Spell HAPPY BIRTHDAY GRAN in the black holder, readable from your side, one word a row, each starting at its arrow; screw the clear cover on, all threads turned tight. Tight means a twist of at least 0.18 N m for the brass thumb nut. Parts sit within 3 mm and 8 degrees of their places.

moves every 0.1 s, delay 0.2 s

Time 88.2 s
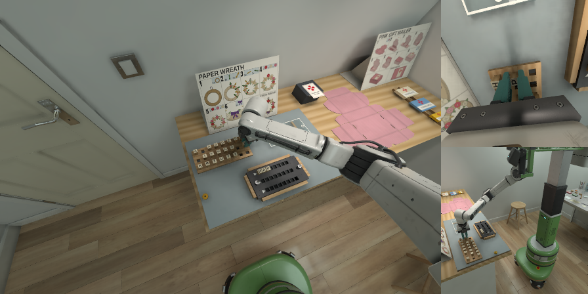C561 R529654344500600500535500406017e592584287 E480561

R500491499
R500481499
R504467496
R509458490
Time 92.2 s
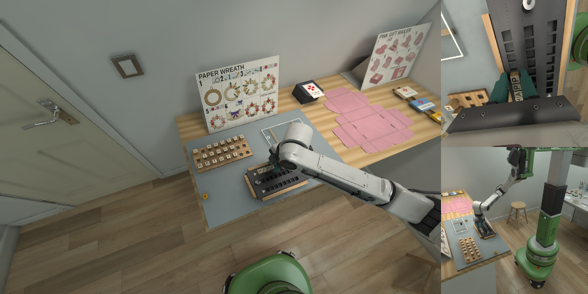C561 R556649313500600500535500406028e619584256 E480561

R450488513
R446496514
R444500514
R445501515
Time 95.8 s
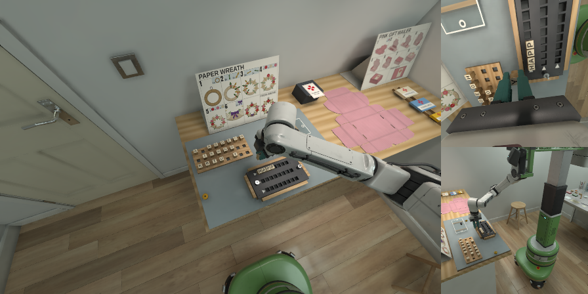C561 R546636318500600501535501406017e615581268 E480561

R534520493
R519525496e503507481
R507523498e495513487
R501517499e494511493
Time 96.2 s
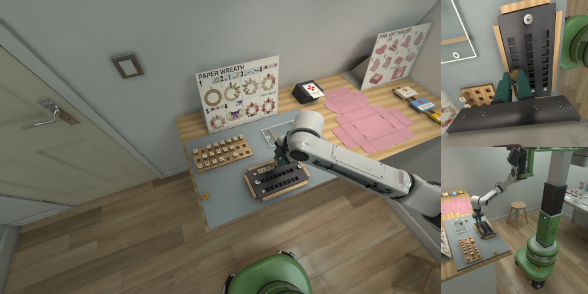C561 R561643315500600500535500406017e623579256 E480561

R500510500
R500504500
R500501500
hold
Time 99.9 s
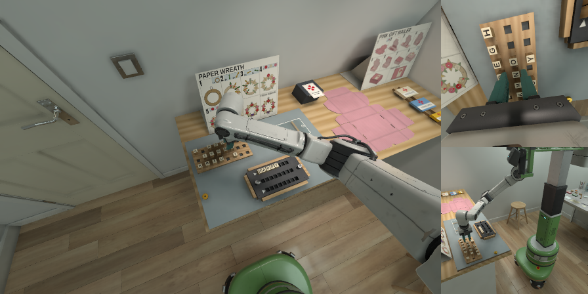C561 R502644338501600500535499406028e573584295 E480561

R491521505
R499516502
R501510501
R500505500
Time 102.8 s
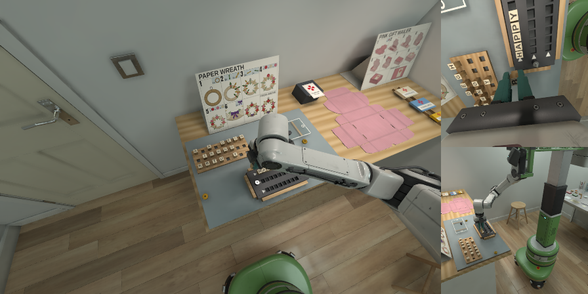C561 R538636305500600500535500406017e614583266 E480561

R516525486
R507523494e501507485
R502517498e496511488
R500511500e496508492
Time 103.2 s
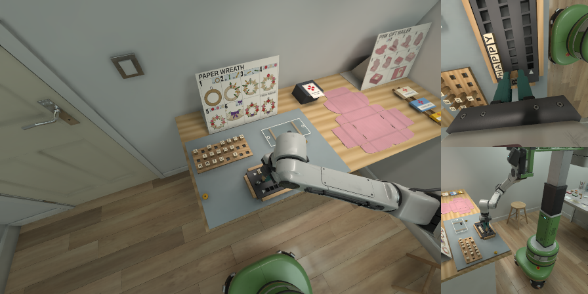C561 R546645298500600500535500406017e620583256 E480561

R500506500
hold
hold
hold
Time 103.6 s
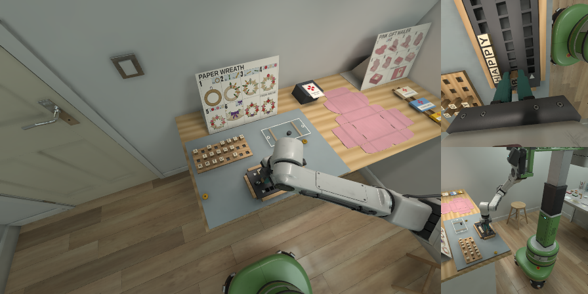C561 R546649298500600500535500406017e619585254 E480561

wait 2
R500501499
R500502499
R500506500
R500510500
R500511500
R501508499
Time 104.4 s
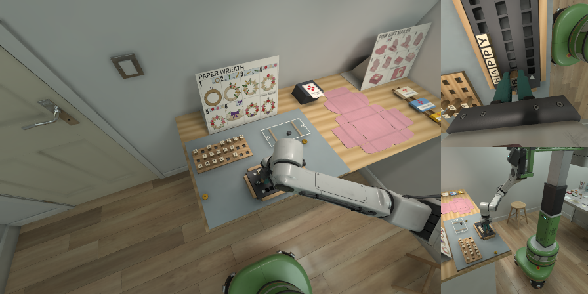C561 R546650298500600500535500406017e618585254 E480561

R500504500
R500501500
hold
hold
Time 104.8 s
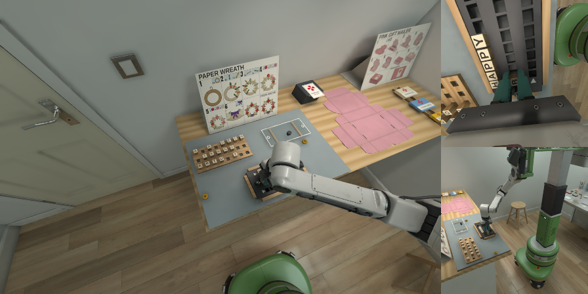C561 R546653298500600500535500406017e618586254 E480561

R500500500500500500511
hold
hold
hold
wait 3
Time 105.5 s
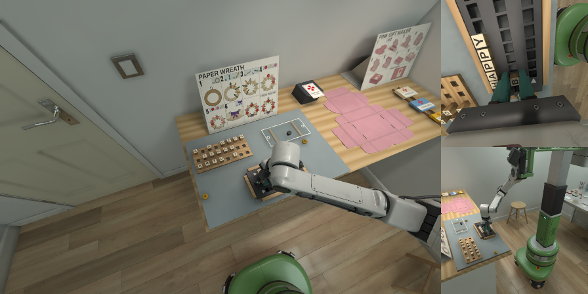C561 R546653298500600500535500406028e618586254 E480561

hold
R500496500
R500488500
R493480503
R479475509
R464479515
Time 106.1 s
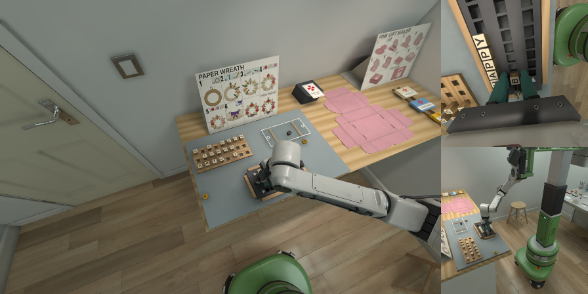C561 R546650299500600500535500406028e618585255 E480561

R454488520
R450496522e455518533
R449499522
R449500522
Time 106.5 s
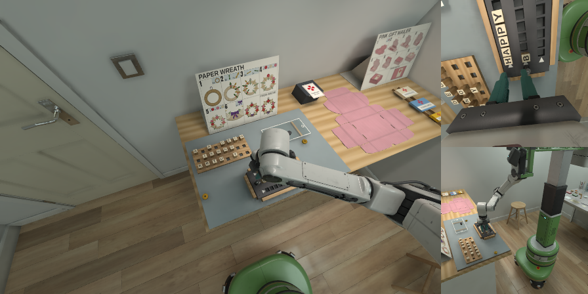C561 R531643305500600499535499406028e604591268 E480561

R449500522
R449500523
R449500523501500501500
R449501523
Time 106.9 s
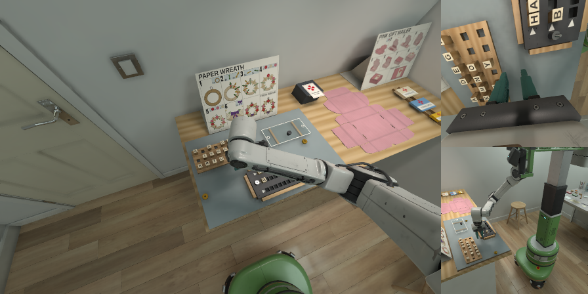C561 R510643314501600499535499406028e584593281 E480561

R450503522
R456508520
R467516516
R480520511
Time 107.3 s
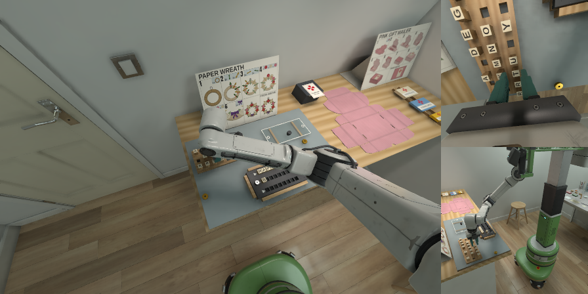C561 R489644323500600499535499406028e565590291 E480561

R492520505
R499516502
R501510500
R500504501
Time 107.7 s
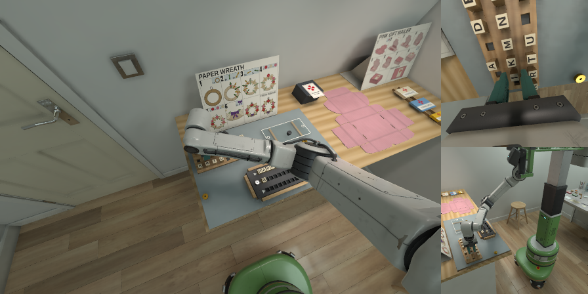C561 R481652326500600499535499406028e559590292 E480561

hold
R500500500
hold
hold
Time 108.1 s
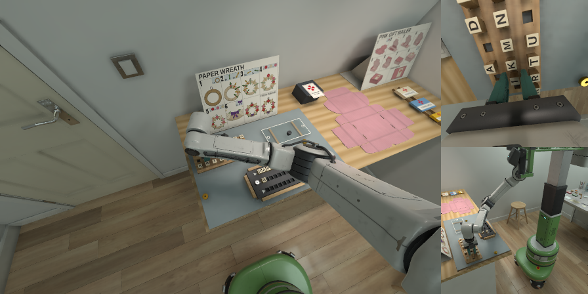C561 R481654326500600500535500406028e559590291 E480561

R500500500500500500482
hold
hold
hold
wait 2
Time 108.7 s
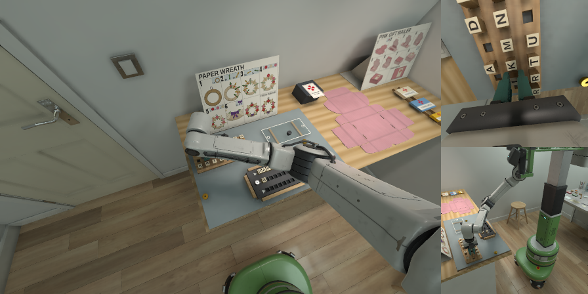C561 R481654326500600500535500406017e559590291 E480561

R501495500
R501487500e503495505
R502475499e506492507
R506462498e510491508
R518460493e520495502
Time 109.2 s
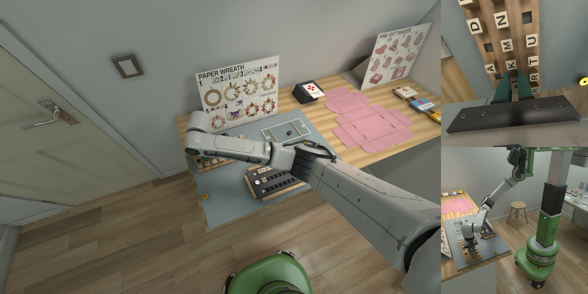C561 R482651326500600500535500406017e561589293 E480561

R534469487e534500494
R546483482e547497491
R552493480e553495488
R553498480e556488488
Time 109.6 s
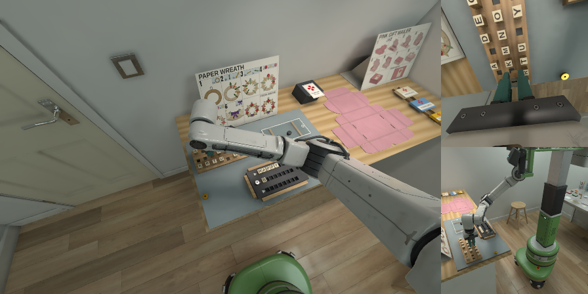C561 R491637323499600501535501406017e574587292 E480561

R554501479e554489483
R554501479e552492475
R554501478
R554500479
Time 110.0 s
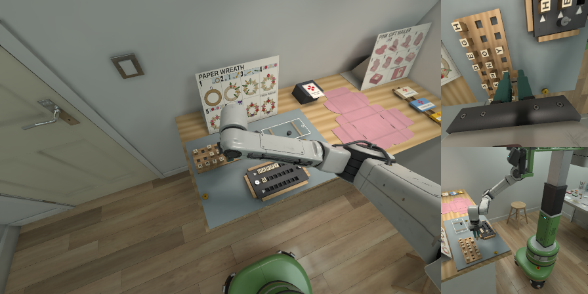C561 R513636315499600500535501406017e596584284 E480561

R554500479
R553502479
R551505480
R543513483e529493461
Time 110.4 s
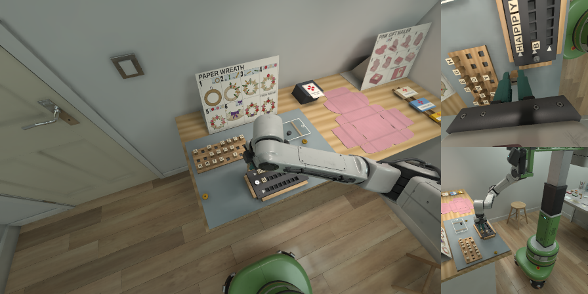C561 R535636306499600500535501406017e615580269 E480561

R529522489e514503468
R514525494
R505521498
R501515499
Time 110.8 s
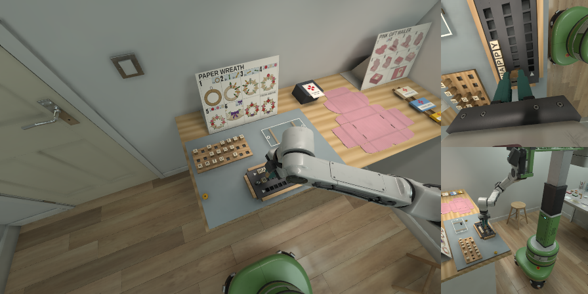C561 R550642300500600500535500406017e623579256 E480561

R500509500
R500505500
hold
hold
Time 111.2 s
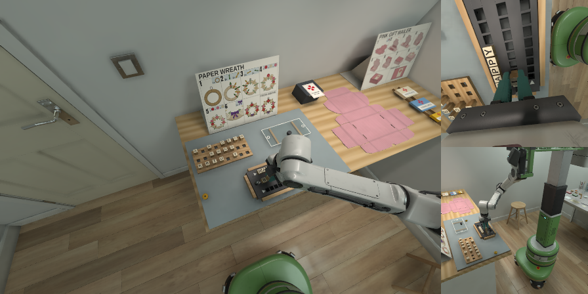C561 R551648300500600500535500406017e623580255 E480561

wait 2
R500501500
R500504500
R500507500
R500509499
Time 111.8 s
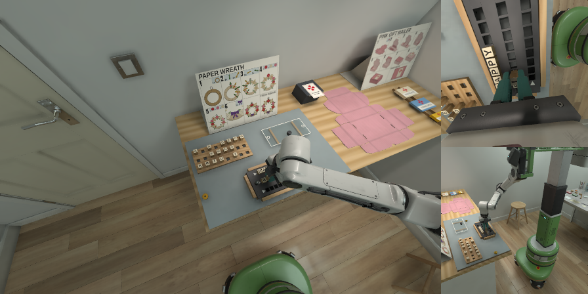C561 R551649300500600500535500406017e623580255 E480561

R500509499
R500508500
hold
R500501500
